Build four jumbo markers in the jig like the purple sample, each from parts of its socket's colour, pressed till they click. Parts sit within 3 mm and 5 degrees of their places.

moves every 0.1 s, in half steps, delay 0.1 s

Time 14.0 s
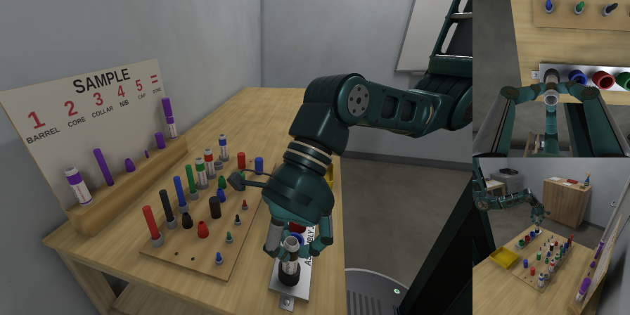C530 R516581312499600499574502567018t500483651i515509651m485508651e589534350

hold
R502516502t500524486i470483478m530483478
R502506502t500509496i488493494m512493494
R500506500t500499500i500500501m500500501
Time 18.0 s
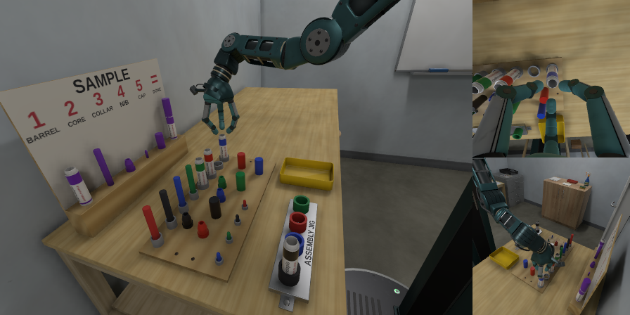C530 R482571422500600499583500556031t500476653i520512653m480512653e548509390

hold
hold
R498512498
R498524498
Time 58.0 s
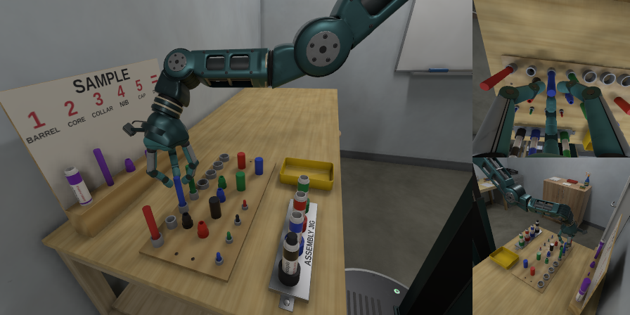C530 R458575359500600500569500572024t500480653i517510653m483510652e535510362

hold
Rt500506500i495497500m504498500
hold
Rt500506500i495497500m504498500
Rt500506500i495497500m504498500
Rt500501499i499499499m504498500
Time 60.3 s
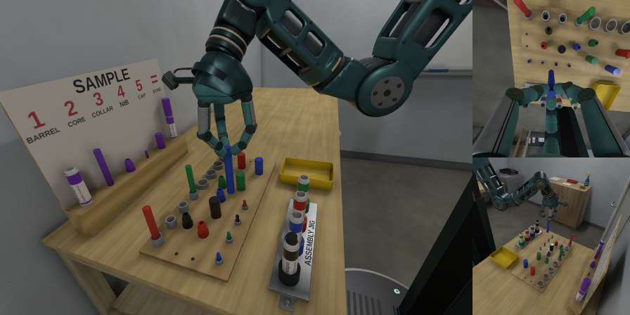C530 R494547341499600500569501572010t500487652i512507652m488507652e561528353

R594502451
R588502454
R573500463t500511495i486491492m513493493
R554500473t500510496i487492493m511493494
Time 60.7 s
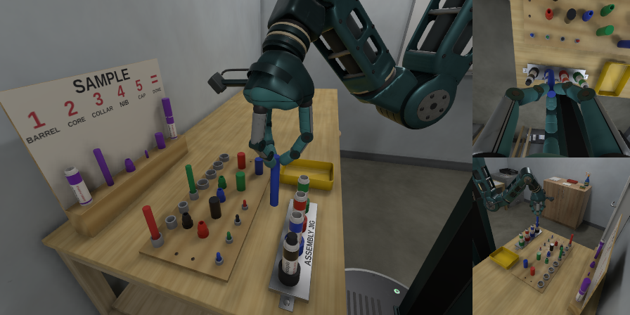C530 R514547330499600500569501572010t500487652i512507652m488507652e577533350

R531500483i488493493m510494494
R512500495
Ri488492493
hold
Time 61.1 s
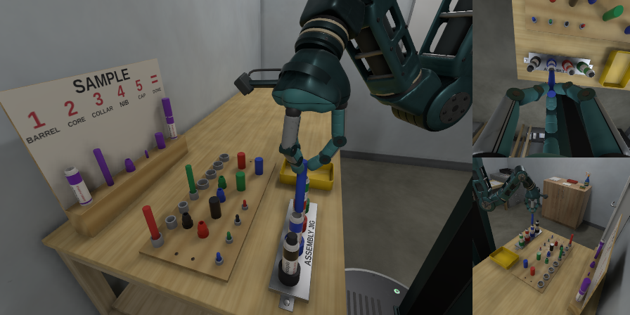C530 R522547326500600500569500572011t500487653i512507653m488507652e583534349

hold
hold
hold
hold
R500504500500500502500
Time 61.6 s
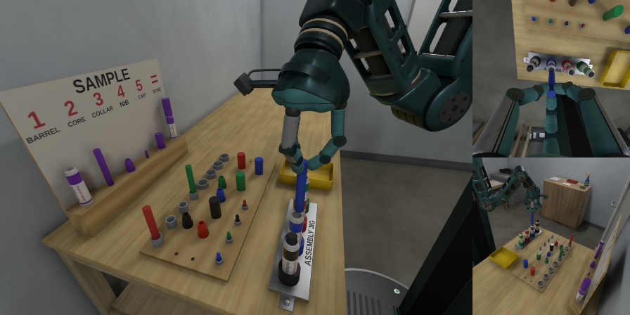C530 R522547327500600500569500572011t500487653i512507653m488507652e582534349

R500508500499500506500
R500514500
R502522500
R500536500
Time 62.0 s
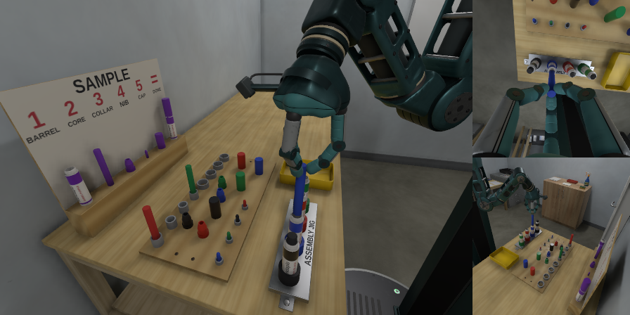C530 R522550326497600499569503572011t500487653i512507653m488507652e585534350

R500550500
R500564500
R500572500
R500566500t500511495i487492493m511493494
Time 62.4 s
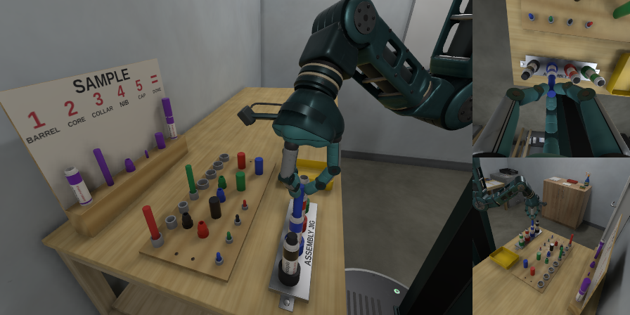C530 R522562326498600499569502572011t500487653i512507653m488507652e592535351

R502556500t500512494i486491492m513492493
R500540500t500511495i487492493m511493494
R500526500t500510495i488492493m511494494
R500512500i488492493
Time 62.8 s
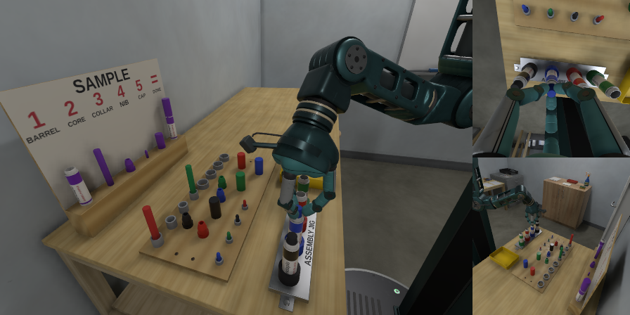C530 R522573326498600499569502572010t500487653i512507653m488507652e597534352

Ri488492493
Rt500511494i486491492m512493493
Rt500513494i485490491m514492492
Rt500510495i488492493m511494494
Rt500503499i496497498m504498498
Rt500499500i501500500m499500500
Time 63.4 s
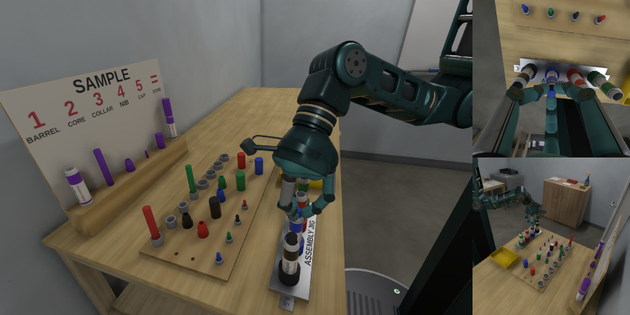C530 R522573326497600499569503572012t500486653i513507653m487507652e598534352

Rt500499500i501501500m499501500
Rt500498500i502501500m498501500
Rt500498500i502501500m498501500
Rt500494500i505503500m495503500
Rt500492499i506503499m494504500
R500498500t500494499m495503500
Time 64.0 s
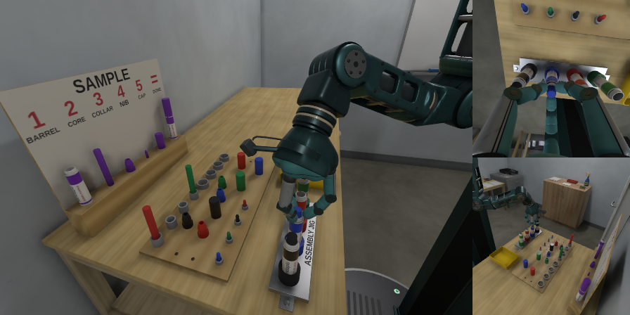C530 R522574326497600499569503572021t500481653i516509653m484509652e598534353

hold
Ri501501500
hold
hold
R500478500
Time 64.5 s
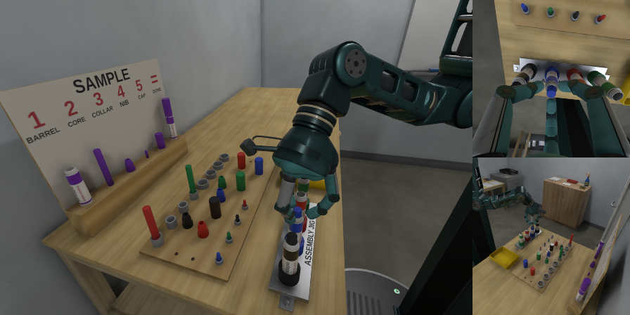C530 R522573326497600499569503572030t500477652i520511652m480512652e598534352

R496456500t500504499i496497498m505497498
R480446502500502500500t500501500i499499500m501499500
R460448506500504498500t500502499i498499499m502499499
R432460508500506498500t500506498i493496497m507496497
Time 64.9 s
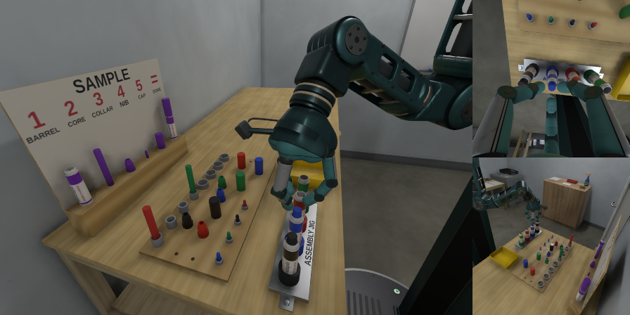C530 R519564327497600499570503571025t500479652i518510651m482510651e594535352

R410476508502508498500t500499501i501501501m499501501
R398490509502508500500t500503499i496498499m504498499
R395500512500508500500t500498502i503502503m497502503
R397506511500508500500t500502499i498499499m503499499
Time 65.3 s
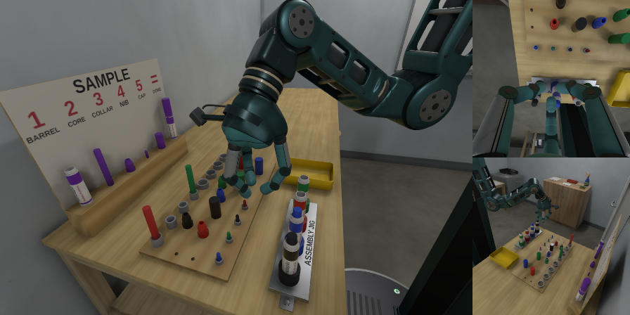C530 R500560329499600500574501567019t500481651i515509651m485509651e575532349

R397508511500508500500t500498501i502501501m498501501
R397508511500508500500m498501501
R397510511500510500500
R394512510500510502500i501501501
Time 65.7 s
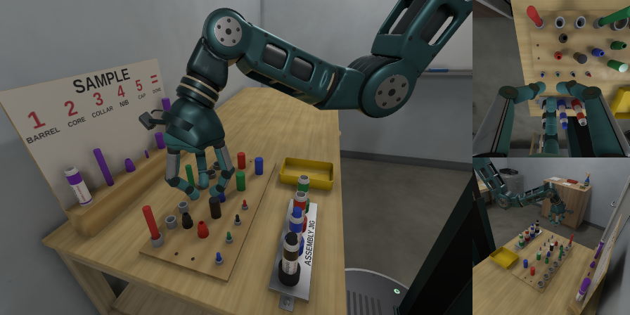C530 R477562331500600500578500563022t500480652i516510652m483510652e556525348

R396512509500508502500
R405514511500508502500
R415518510500506502500
R438524506500504502500
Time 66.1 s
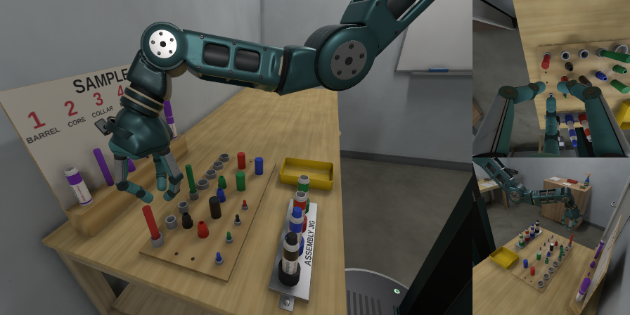C530 R456565333501600500582499558024t500480652i517510652m483510653e537513348

R464526503500504502500
R486518501
hold
hold
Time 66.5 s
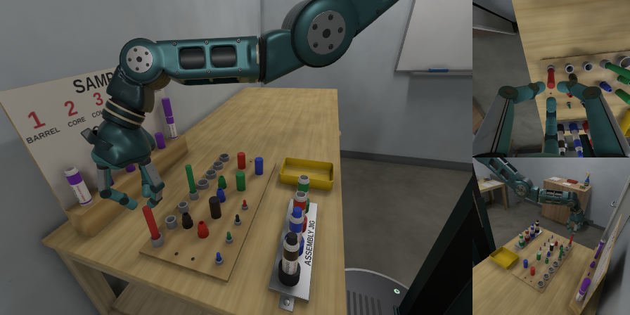C530 R449569334501600500583500556024t500480652i517510652m483510653e528503348

hold
R500514500
R500526500
R500528500
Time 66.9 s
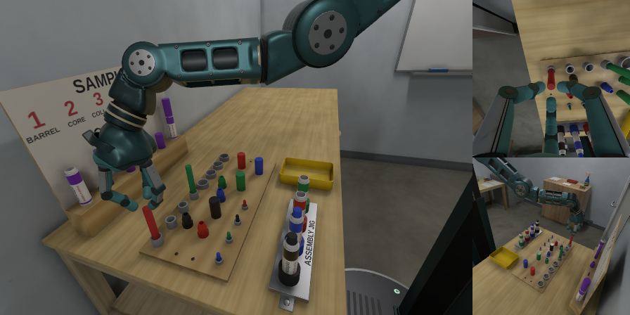C530 R449571334500600500583500556024t500480652i517510652m483510653e529504348

R500524500
R500516500
hold
hold
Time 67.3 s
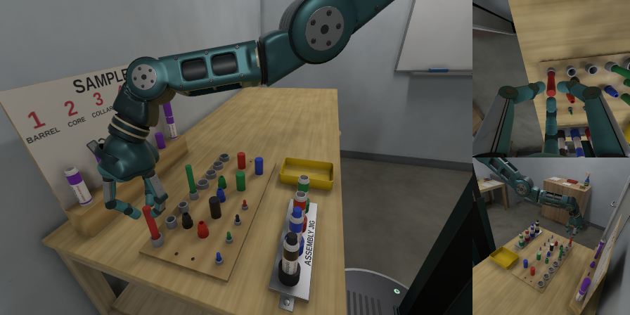C530 R449575334500600500583500556024t500480652i517510652m483510653e527502348

hold
Rt500504500i496498500m504497500
hold
Rt500504500i496497500m505497500
Rt500504500i496497500m505497500
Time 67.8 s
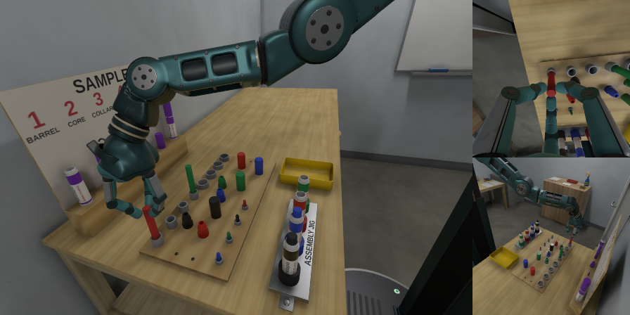C530 R449575334500600500583500556017t500483652i515508653m486508653e527502348

Rt500504500i496497500m505497500
Rt500501500i499499499m502499499
Rt500504497i493496495m507496495
Rt500509495i487492492m513492492
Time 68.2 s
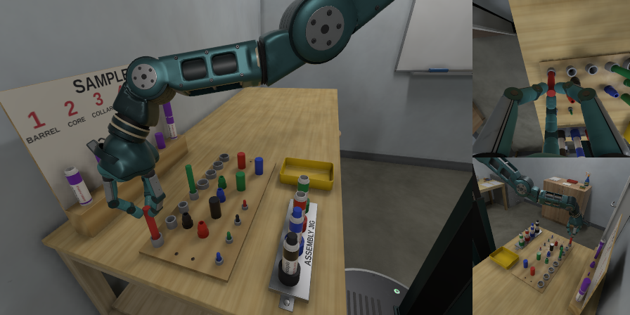C530 R449575334500600500583500556013t500485653i513508653m488507653e527502348

Rt500513493i483490490m516491489
Rt500512494i484491491m516491490
R500488500m515491491
R500468500i485491491
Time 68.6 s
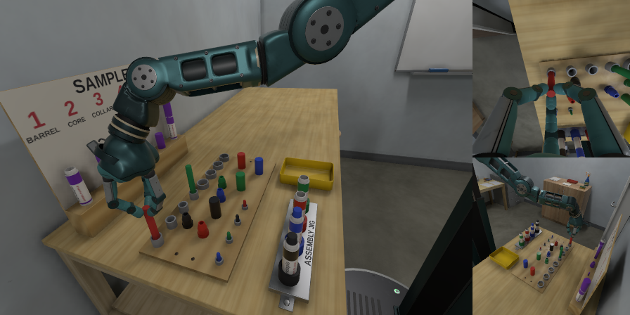C530 R449575334500600500583500556010t500486651i512507652m489506652e528502348

R502444500
R508422501
R526416502500498500500
R553426505500496500500
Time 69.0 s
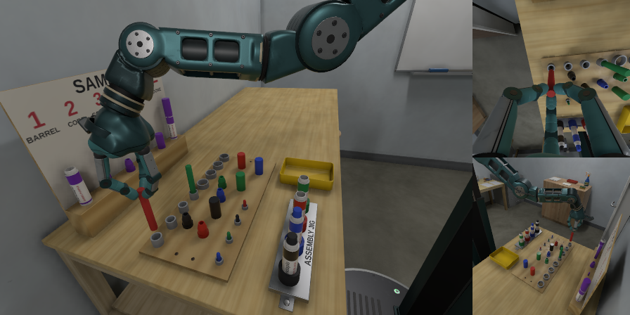C530 R450561334499600500583501556010t500486651i512507652m489506652e530505348

R575442507500496498500
R591458508500496498500
R599472509500496498500
R603484511500494498500
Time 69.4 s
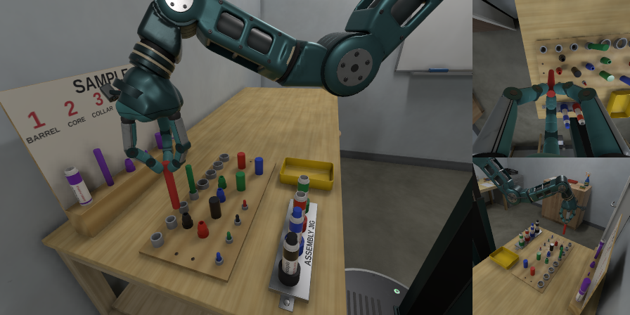C530 R467549335499600500581501558010t500486651i512507652m489506652e541515349

R603492511502494498500
R603498509502494498500
R603500507500494498500
R605502509500494496500
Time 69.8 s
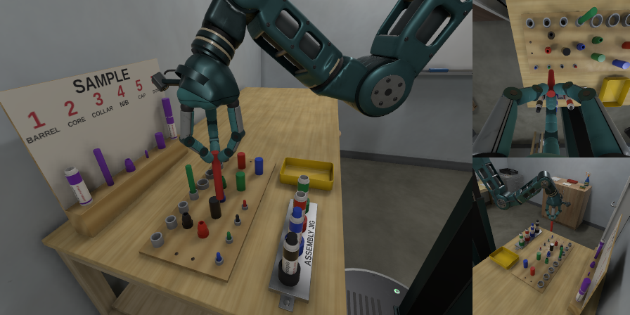C530 R489547338499600500579501562010t500486651i512507652m489506652e556526350

R605502509500494496500
R603502509500494498500
R599502509
R593502508500496498500
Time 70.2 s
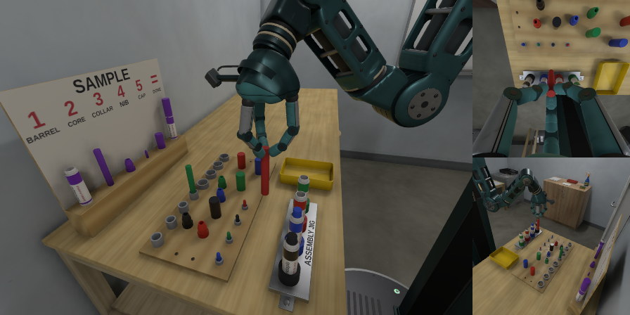C530 R512547340499600500576501565010t500486651i512507652m489506652e574532351

R577502507500494498500
R555500505
R532500503
hold
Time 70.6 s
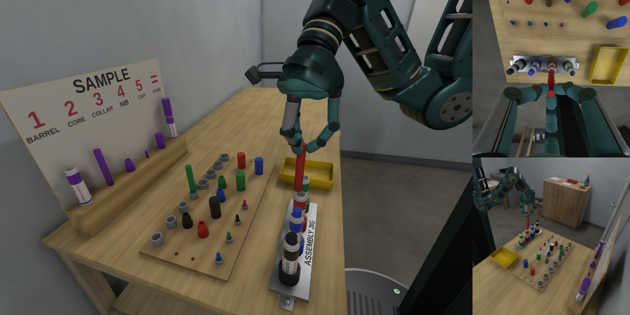C530 R527547341499600500574501567010t500486651i512507652m489506652e588534352

R502502500
hold
hold
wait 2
Ri486490491m514491491
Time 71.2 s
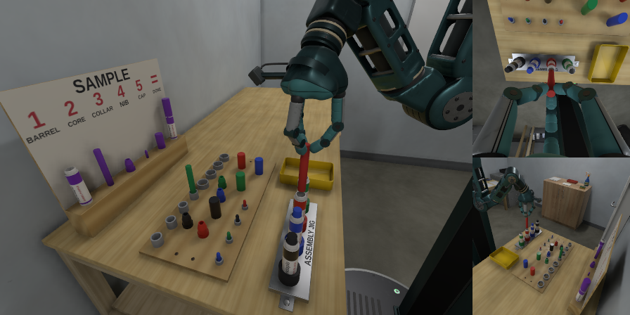C530 R527548341500600500574500567010t500486651i512507652m489506652e589534352

Ri486490491m514491491
Ri486490491m514491491
Ri486490491m514491491
R500502500i486490491m514491491
R500506500i486490491m514491491
R500510500i486490491m514491491
R500516500i486490491m514491491
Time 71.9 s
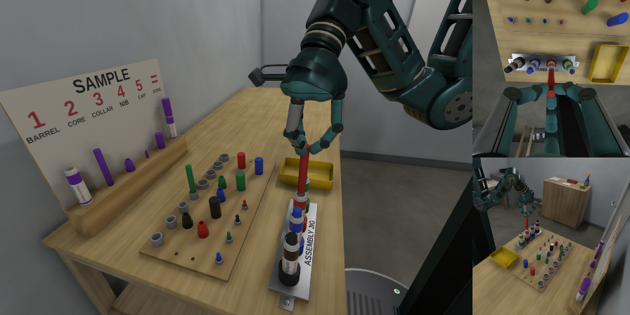C530 R527549341500600500574500567010t500486651i512507652m489506652e590534352

R502528502i486490491m514491491
R502542502i486490491m514491491
R500556500i486490491m514491491
R500570500i486490491m514491491
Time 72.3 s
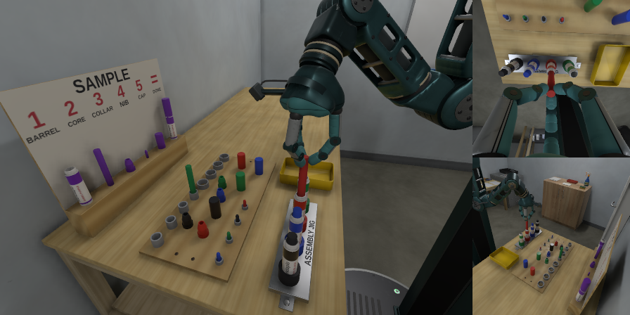C530 R527556341500600500574500567010t500486651i512507652m489506652e595535352

R500572500i486490491m514491491
R500564500i486490491m514491491
R500548500i486490491m514491491
R502532500i486490491m514491491
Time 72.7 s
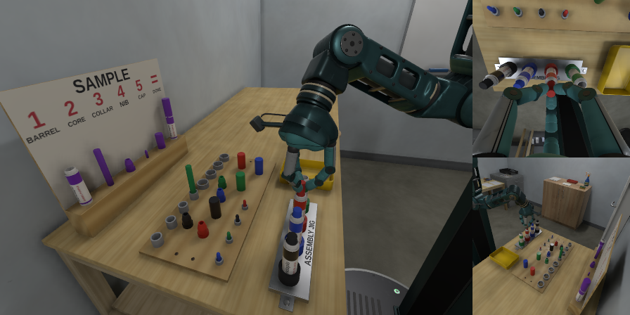C530 R528570341500600500574500567010t500486651i512507652m489506652e602534352

R502516502i486490491m514491491
R500506500i486490491m514491491
R500502500i486490491m514491491
Ri486490491m514491491
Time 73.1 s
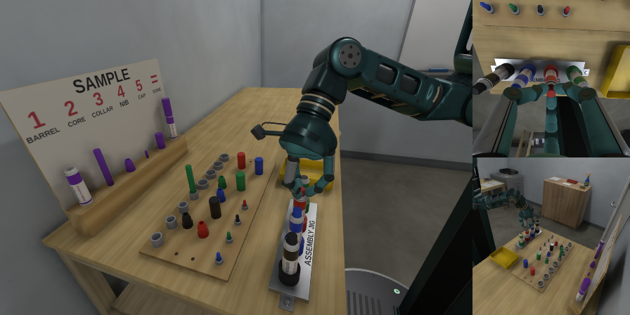C530 R528573341500600500574500567010t500486651i512507652m489506652e604534352

Ri486490491m514491491
Rt500506497i493495496m507495496
Rt500501500i499500500m501500500
R500500500t500499500i501500500m499500500
Rt500498500i501501500m499501500
Rt500498500i501501500m498501500
Rt500497500i502501500m498501500
Rt500494500i506504500m493504500
hold
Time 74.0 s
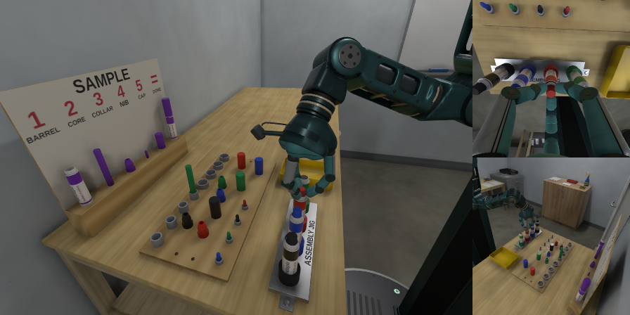C530 R528573341500600500574500567016t500483652i514508652m487508652e604534352

hold
hold
R500500500
hold
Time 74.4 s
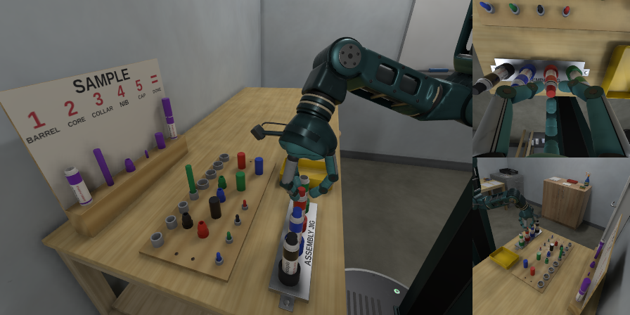C530 R528573341500600500574500567029t500478652i520511652m481511652e604534352

hold
R500480500t500499500
R496458502t500503499i495497498m505497498
R483442508t500501500i499499500m501499500
R465440517t500501500i498499499m502499499
